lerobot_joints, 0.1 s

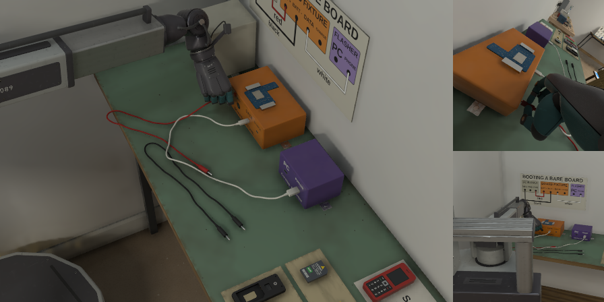R joints 6 81 219 -30 -81 109, 752 -165 885, 18 8 -98, -30 -94 -14, 0, tips 17 37 104, 20 56 103, 7 33 71, -8 29 64, -18 31 57. Torso joints 702. Camera -9 -1044 1994, 44 50 -75, 74 -67 -1
{"j1.pos": 6.1, "j2.pos": 81.1, "j3.pos": 218.5, "j4.pos": -30.5, "j5.pos": -81.5, "j6.pos": 109.5, "grip.pos": 0, "thumb_x.pos": 17.3, "thumb_y.pos": 37.5, "thumb_z.pos": 104.2, "index_x.pos": 20.5, "index_y.pos": 55.6, "index_z.pos": 103.3, "middle_x.pos": 6.8, "middle_y.pos": 32.7, "middle_z.pos": 70.9, "ring_x.pos": -8.2, "ring_y.pos": 28.8, "ring_z.pos": 63.9, "little_x.pos": -17.6, "little_y.pos": 31.2, "little_z.pos": 56.6, "t1.pos": 702.0}

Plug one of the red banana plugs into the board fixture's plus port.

{"j1.pos": 6.2, "j2.pos": 81.2, "j3.pos": 223.7, "j4.pos": -30.5, "j5.pos": -81.3, "j6.pos": 109.2, "grip.pos": 0, "thumb_x.pos": 20.3, "thumb_y.pos": 54.5, "thumb_z.pos": 92.2, "index_x.pos": 22.5, "index_y.pos": 40.6, "index_z.pos": 92.3, "middle_x.pos": 6.8, "middle_y.pos": 32.9, "middle_z.pos": 69.7, "ring_x.pos": -8.6, "ring_y.pos": 29.1, "ring_z.pos": 62.6, "little_x.pos": -16.3, "little_y.pos": 31.2, "little_z.pos": 57.7, "t1.pos": 702.1}
